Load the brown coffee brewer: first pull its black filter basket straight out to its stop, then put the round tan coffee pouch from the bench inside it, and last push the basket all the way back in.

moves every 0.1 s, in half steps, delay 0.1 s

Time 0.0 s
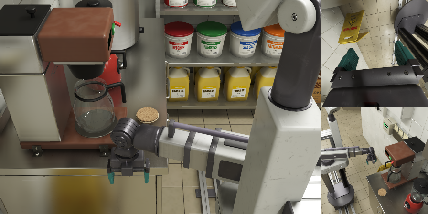C539 R476715423500600500600500501094e499666415

hold
R500496500
R500488500e500488500
R500478500e500478500
R500466500e500466500
R500454500e500458500
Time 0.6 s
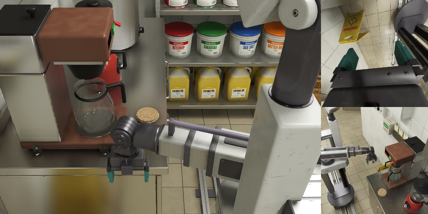C539 R476712423500600500600500501094e499664415

R500444500e500452500
R500438500e500452500
R500440500e500452500
R500438500e500452500
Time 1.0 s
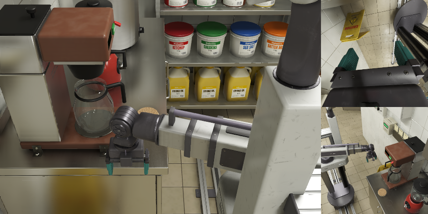C539 R476703423500600500600500501094e499654415

R500440500e500452500
R500440500e500452500
R500438500e500452500
R500438500e500452500
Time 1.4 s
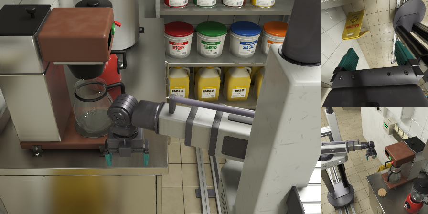C539 R476693423500600500600500501094e499644415

R500440500e500452500
R500440500e500454500
R500440500e500454500
R500440500e500452500
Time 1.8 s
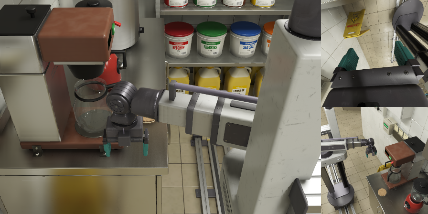C539 R476683423500600500600500501094e499634415

R500438500e500452500
R500440500e500454500
R500440500e500452500
R500446500e500454500
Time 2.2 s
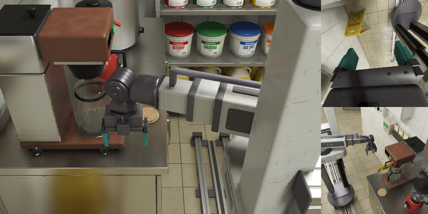C539 R476673423500600500600500501094e499624415

R500456500e500456500
R500470500e500470500
hold
hold
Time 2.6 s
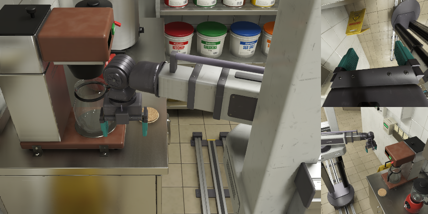C539 R476664423500600500600500501094e499616415

hold
R505500520500486504500
R513500542501468513500
R521498574505446520500
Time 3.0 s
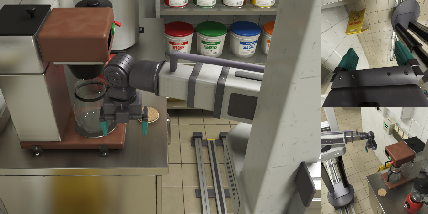C539 R476664424499600500600501504094e500615416

R527496596507430525500
R530492614513418529500
R531490624519412531494
R525486631523414531500
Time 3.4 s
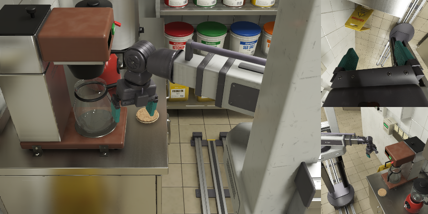C539 R481663442482598500586516548094e511615430

R517484633528420531487
R510482636531426530500
R502482633531434525479
R497482627531442523500
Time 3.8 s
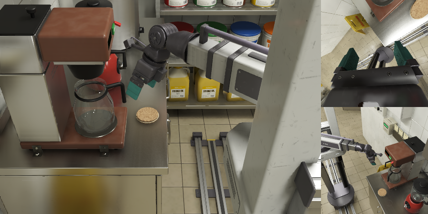C539 R485660468461592500542518589087e522615451

R495484613527450521492
R496488586522464514500
R496490559516476510500
R498494529510488507500
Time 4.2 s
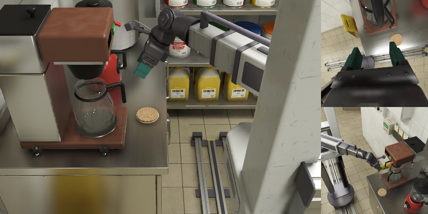C539 R484657490449586500506504600070e524615471

hold
hold
hold
hold
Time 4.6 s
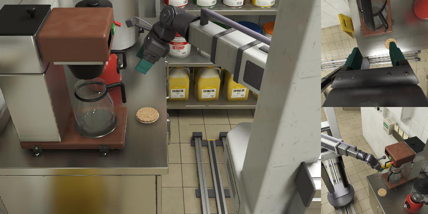C539 R484657494446584500500500600070e525615474

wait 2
R481500502500500500478
R462500504500500500460
R448500506
R445500505500500500460
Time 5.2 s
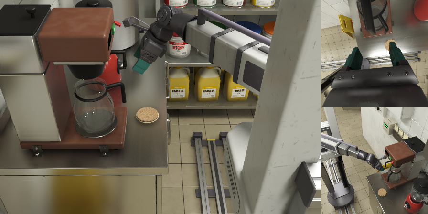C539 R480657494446584500500500600070e522615475

R452500505
R460500503500500500460
R476500500
R491500500
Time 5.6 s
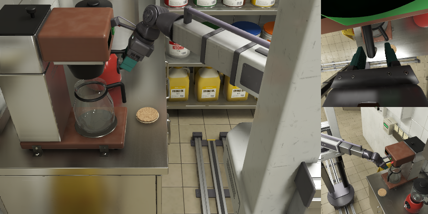C539 R470657495447585500500500600044e513615476

hold
R500500500500500500470
R500500500
hold
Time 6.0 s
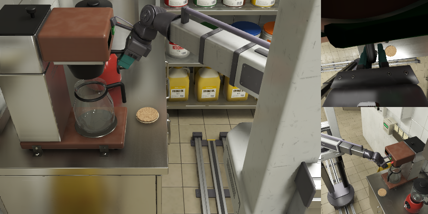C539 R469657495447585500500500600014e512615476

hold
R503500501
R518500501
R538500500
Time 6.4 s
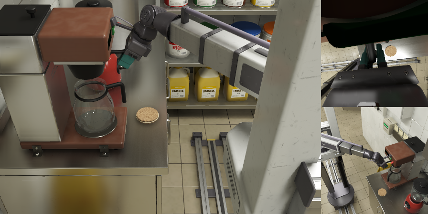C539 R470657495447585500500500600013e512615476

R564500499
R583500499
R597500499
R598500499
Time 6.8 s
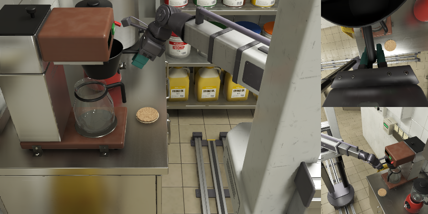C539 R483657495446584500500500600013e522615476

R592500499
R583500499
R564500499
R548500500
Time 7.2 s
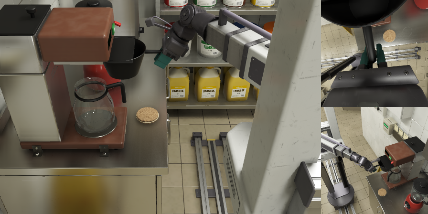C539 R501657495446584500500500600013e538616474

R535500499
R529500500
R518500501
hold
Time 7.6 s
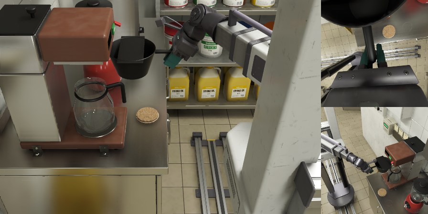C539 R507657495446584500500500600014e545615473

hold
R507500501500500500514
hold
hold
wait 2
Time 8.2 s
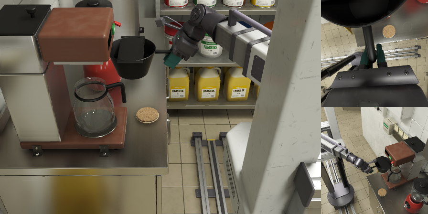C539 R507657495446584500500500600015e545615473

hold
R506502499500500500519
R526500499
R547500502500500500540
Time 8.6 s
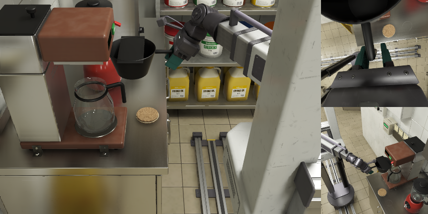C539 R508657495446584500500500600036e546616473

R564498510500496500532
R571496529501488502540
R567494555500480504500
R543494575499474507500
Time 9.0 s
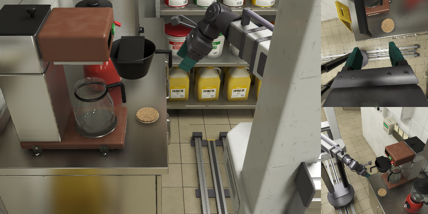C539 R520656498445584498497500600072e556615475

R504494584499470507500
R464494580499470507500
R435494570498474505500
R421496554498480505500
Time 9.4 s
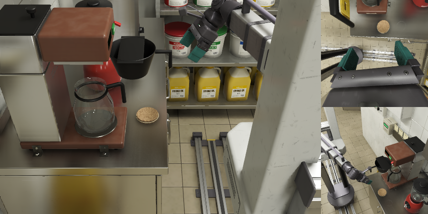C539 R522655513443581487477500597094e558615496

R420496546500482504500
R434496537499486503500
R449496528499490503500
R470496516
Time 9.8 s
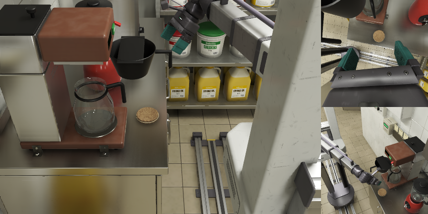C539 R507654523443579478464500593094e544616510

R487498506
hold
hold
hold
R500504500
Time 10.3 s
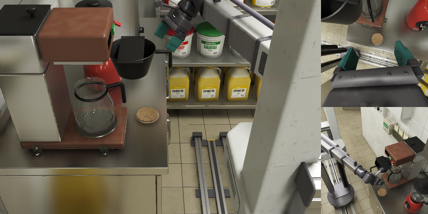C539 R503654525443579477463500593094e541615513

R500512500e500512500
R500522500e500522500
R500530500e500530500
R500538500e500538500
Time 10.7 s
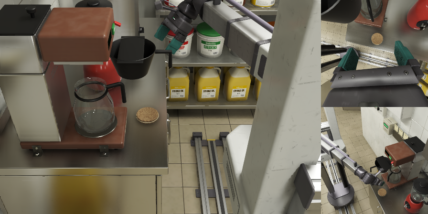C539 R503657525443579477463500593094e541618513

R500548500e498544501
R500554500e497546499
R500560500e495548498
R500560500e496546500
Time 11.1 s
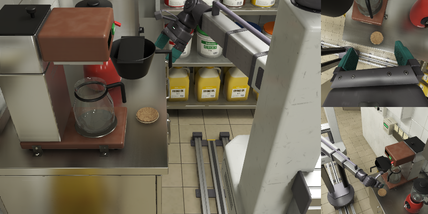C539 R503666525443579477463500593094e540626513

R500558500e497548499
R500556500e500548500
R500554500e500546500
R500558500e498546501
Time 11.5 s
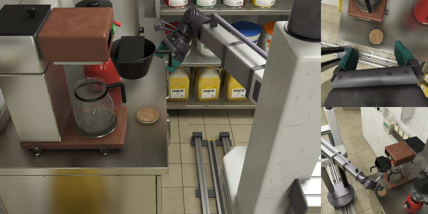C539 R503676525444580477463500593094e540636513

R500558500e498548501
R500556500e498546501
R500556500e500546500
R500556500e500546500
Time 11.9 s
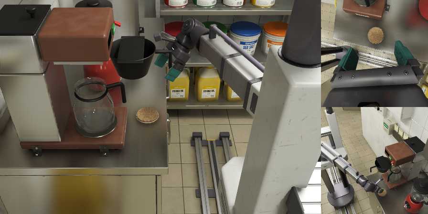C539 R503686525444580477463500593094e540646513

R500558500e498548501
R500558500e500548500
R500558500e500548500
R500556500e500548500
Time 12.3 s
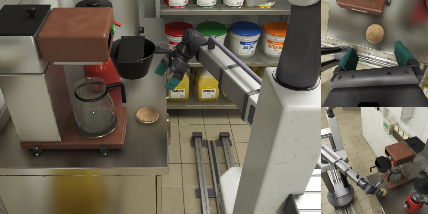C539 R503696525444580478463500593094e540656513

R500556500e501548502
R500554500e501546502
R500556500e500548500
R500556500e500548500
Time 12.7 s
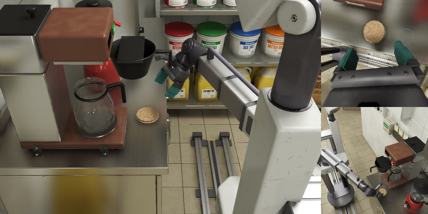C539 R503706525444580477463500593094e540666513

R500556500e500548500
R500556500e500548500
R500556500e500546500
R500556500e500548500
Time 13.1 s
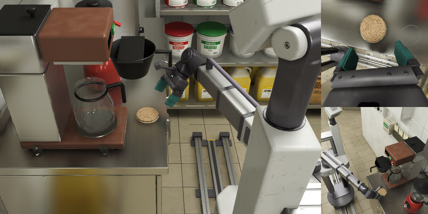C539 R503716525444580477463500593094e540676513

R500554500e501546502
R500548500e503548503
R500540500e505544502
R500526500e503530503
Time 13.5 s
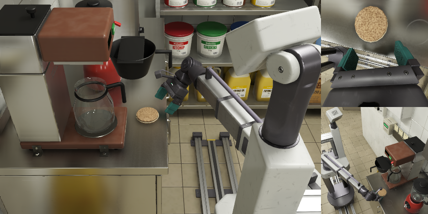C539 R503726525443579477463500593094e540686513

R500514500e501514502
hold
hold
hold
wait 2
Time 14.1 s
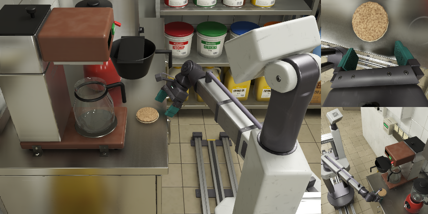C539 R503729525443579477463500593094e541690513

hold
R486502493
R468504484501498497500
R452506476502498495500
R446504474502500495500
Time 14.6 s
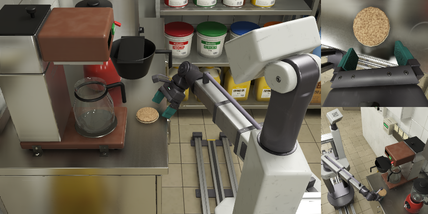C539 R499729523444579477462500592094e538690512

R448504478502500495500
R454504482502500495500
R462504485
R469502486501500497500
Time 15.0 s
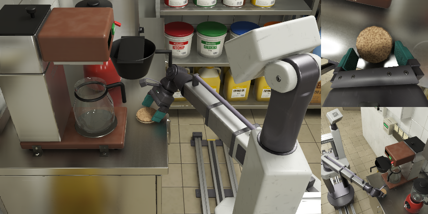C539 R489730519447582478462500592094e528690508

R483502492
R492500497
hold
R500500500500500500472
hold
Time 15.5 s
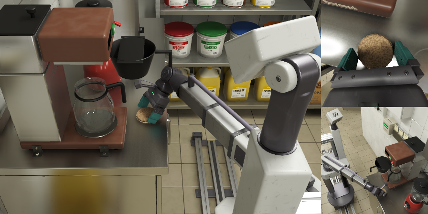C539 R486730517448582478462500592094e524690506

hold
hold
hold
hold
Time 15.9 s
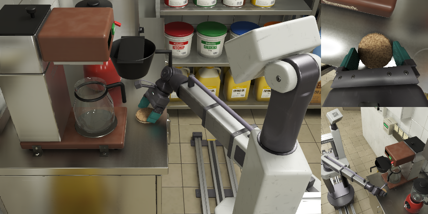C539 R486730517448582478462500592083e524690506

R503498501501500502500
R511492504497500508500
R522486510495500513500
R544486519495500513500
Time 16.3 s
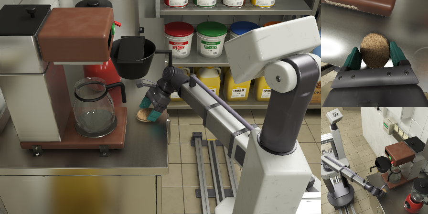C539 R487729518445580477462500592072e525690506

R565490527497500508500
R578494530
R578496530499500503500
R579496532499500503500
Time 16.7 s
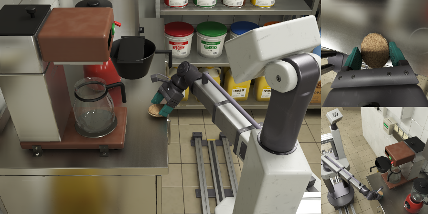C539 R500727523441577476462500592070e537690511

R576498531497500503500
R560500525
R541500516
R521500508
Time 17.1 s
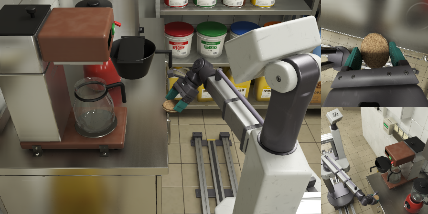C539 R514727529439575475462500592070e550690517

hold
hold
hold
R500496500
